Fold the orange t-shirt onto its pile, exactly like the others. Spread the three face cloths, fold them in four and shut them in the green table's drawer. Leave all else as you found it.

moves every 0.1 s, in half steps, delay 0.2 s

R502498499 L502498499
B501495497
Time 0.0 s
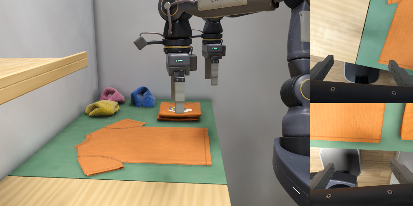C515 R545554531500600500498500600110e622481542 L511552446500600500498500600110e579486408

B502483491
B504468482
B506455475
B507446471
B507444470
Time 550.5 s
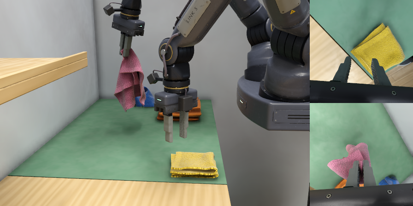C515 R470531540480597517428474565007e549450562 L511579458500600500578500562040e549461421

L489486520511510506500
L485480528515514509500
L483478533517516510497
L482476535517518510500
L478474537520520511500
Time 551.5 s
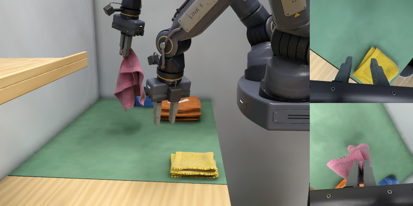C515 R470531540480597517428474565007e549450562 L503570471489596527591499541036e554464415

L479476549523516510500
L479478554525516507500
L475478562526518507500
L476478568528518506500e469576478
L478478567528518506497
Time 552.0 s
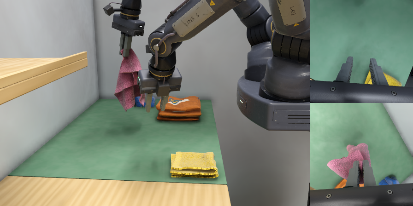C515 R470531540480597517428474565007e549450562 L496564483487587548597500526033e552474408

L478478563528518504500
L480480558523514504500
L484484550519512503500
L491488536514508503500
L495494519509504501500
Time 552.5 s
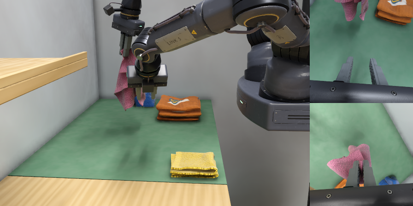C515 R470531539480597517428474565007e549451562 L490559500494572569600499510030e544492405

hold
hold
L503498501
hold
hold
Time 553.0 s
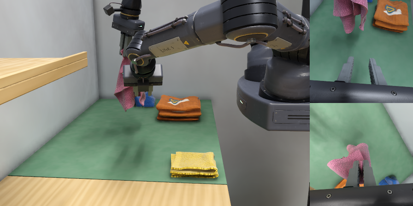C515 R470531540480597517428474565007e549451562 L488557505496567574600500506030e541498405

hold
hold
hold
L500502517500502500500
L498506533501504502503
L495508545503506501500
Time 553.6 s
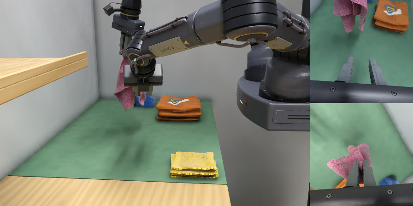C515 R470531540480597517428474565007e549451562 L488557505496567574600500506030e541498405

L493510552503506501500
L493512557503506501500
L494512559503506501500
L496514560500508500500
L496514560500506500500
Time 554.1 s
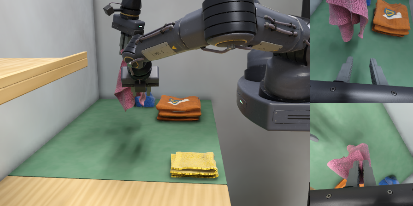C515 R470531540480597517428474565007e549451562 L486560516499565576600500501033e533501412

L498516559502506499500
L500518554501504502500
L502524553501504502500e472526537
L504530552500504500500e473528539
L504534552e472528544
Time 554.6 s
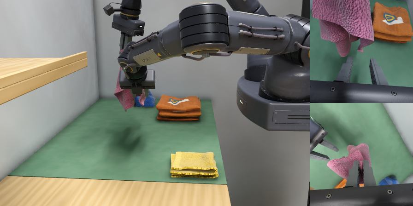C515 R470531540480597517428474565007e549451562 L485565532504564576600500495033e523506423

L506534552500502500500
L505530543500502500500
L504522531
L502512516
hold
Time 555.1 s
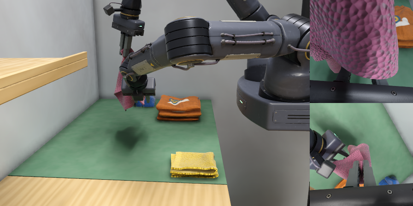C515 R470531540480597517428474565007e549450562 L485573545506564576600500492033e516513434

hold
hold
L503498501501502502495
hold
L503498501500500500500
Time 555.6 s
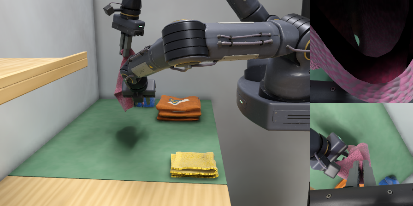C515 R470531540480597517428474565007e549450562 L485575547506564576600500492033e515513436

hold
hold
L503498501500500500495
hold
L502498499498500501494
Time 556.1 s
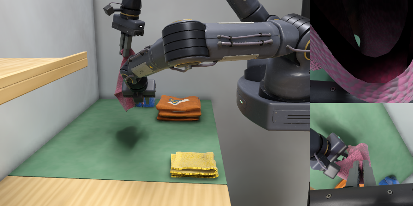C515 R470531540480597517428474565007e549450562 L485575547507564576600500491028e515514436

hold
L503498501500500500500
L503500501500500500494
hold
hold
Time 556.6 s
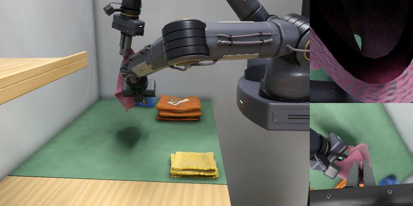C515 R470531540480597517428474565007e549450562 L485575547507565576600500491017e515513436

hold
L501498502500500500497
hold
L503498501
hold
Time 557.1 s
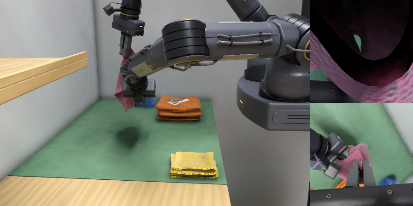C515 R470531540480597517428474565007e549450562 L485575547507565576600500491006e515513436

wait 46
L503498501500500500495
hold
hold
hold
hold
hold
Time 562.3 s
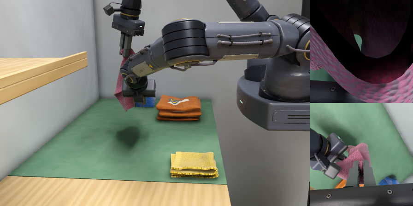C515 R470531540480597517428474565007e549450562 L485575547507565576600500491003e515513436

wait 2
L500494489
R502500504499498498500 L497486476498500501500
R502502506 L495480465496500502500
R504502505499498498500 L495478461494500500500
R504502505 L494476457494500500500
R503502507497496499500 L495474455494500500500
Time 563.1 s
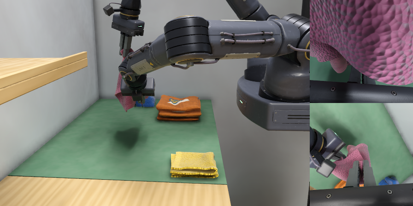C515 R470531540481597517428475564007e549451563 L484573543506566575600500491003e517511433

R503502507 L494474457492500501500
R503502507497496499500 L492472460492500501500
R505502507 L493468462492500501500
R504504509497496499500 L493464462489500500500
R504506509496494500500 L493460462487500501500
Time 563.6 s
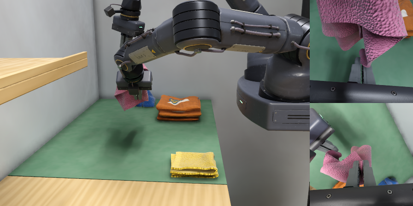C515 R471532541482597515425476562007e549451565 L482566531506570571600500492003e521503427

R505508511494494500500 L493458462487500501500
R505508511494494500500 L494458464486500502500e513466495
R503508512494494500500 L494456464486500502500e513464499
R503508512492494501500 L492454464486500502500
R505508511490494502500 L494454468485500500500
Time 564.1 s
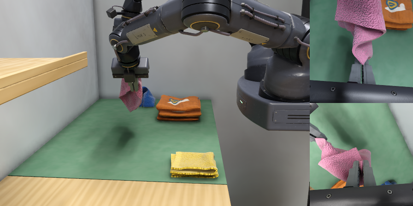C515 R471534544482598510422479560007e549450568 L480556520505578563600500492003e525492424

R505510511490494502500 L495454472483500500500
R504510509492494501500 L493456473484500502500
R503512507492494501500 L495458476484502502500
R502514506490494502500 L497456476483500500500
R503516507487494501500 L497456477483500500500
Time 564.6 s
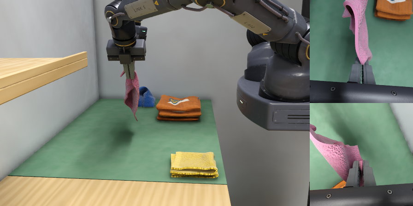C515 R471537546480598502419483557007e550450574 L477544512504586551600500492003e529481426

R505516507487492501500 L495454478482500503500
R504514505488492503500 L497458482482500503500
R504514505488494503500 L498460484483500500500
R504512505490494502500 L498468486486500502500
R502510506491496499497 L497476488487500501500
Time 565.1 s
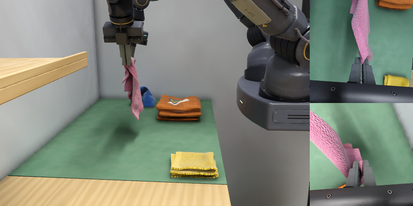C515 R471541548479597490416487553007e550451581 L476533505502593537600501492003e532471431

R503506503494496500500 L499482492492500501500
R503504503494496500504 L500486494494500500500
R505504502494496500500 L500488494494500500500
R503504503496498500515 L500488494494500500500
R503504501496498500500 L500490494494500500500
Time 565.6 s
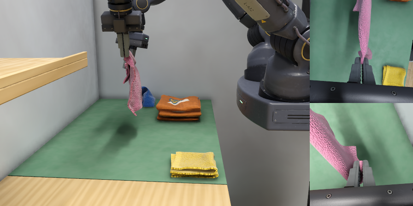C515 R472544548479596482414491550006e549452586 L475527502502596527600500492003e532467434

R503504503496498500516 L500490496
R503502503496498502500 L501492497496500502500
R504500500496498502504 L501492497496500502500e494504502
hold
R503500501498498501500 L502496499498500501500
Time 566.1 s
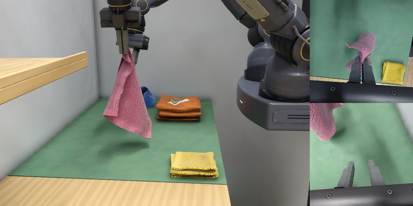C515 R472545549479595478413493549028e549453588 L474525501502597523600500492003e533466436

hold
hold
L502498499
R502498499
hold
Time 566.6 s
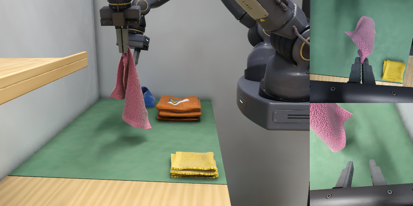C515 R472546549479595476413493548032e549453589 L474524501501598521600501492003e532466436

hold
hold
R504498498
hold
R502498499
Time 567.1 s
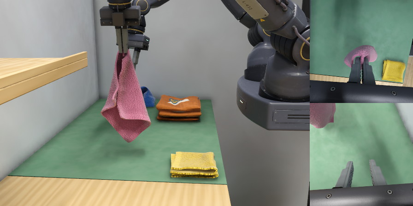C515 R472545549479595476413493548032e549453589 L474524501501598521600501492003e532466436

hold
hold
R503502501497500499500
R506512504492498501500
R510522509484496502500
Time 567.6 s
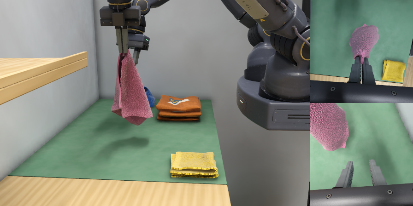C515 R472545549479595476413493548032e549453589 L474524501501598521600501492003e532466436

R513532512476494505500
R513540512471492508500
R515544509471492508500
R517544506471492508500
R518548497470490510500
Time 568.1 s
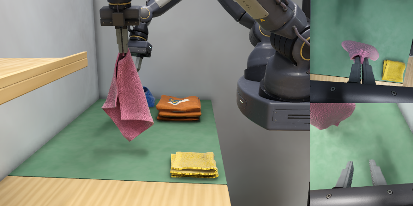C515 R474552550478589460411498545032e548458600 L474524501501598521600501492003e532466436

R520552490470490512500
R516548487474492511500
R514538488480494508500
R510522492487496505500
hold
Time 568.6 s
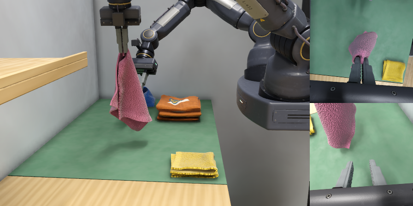C515 R478566549475573437407501537032e547476620 L474524501501598521600501492003e532466436

hold
hold
hold
hold
hold
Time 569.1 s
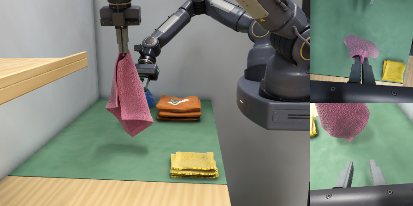C515 R479568548475569432407501536032e547482624 L474524501501598521600501492003e532466436

hold
hold
hold
hold
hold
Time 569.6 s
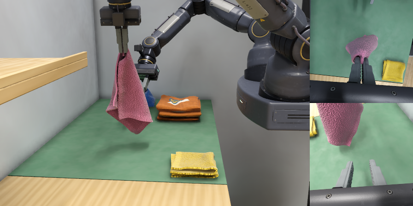C515 R479568549475569432407501536032e547482624 L474524501501598521600501492003e532466436

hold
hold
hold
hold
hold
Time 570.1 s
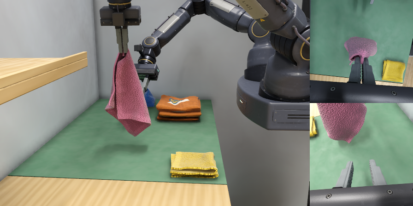C515 R479568549475569432407501536032e547482624 L474524501501598521600501492003e532466436

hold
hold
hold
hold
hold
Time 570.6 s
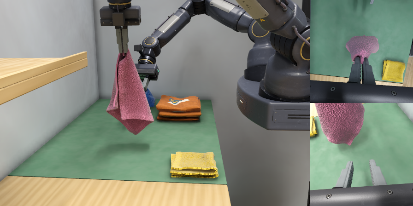C515 R479568549475569432407501536032e547482624 L474524501501598521600501492003e532466436

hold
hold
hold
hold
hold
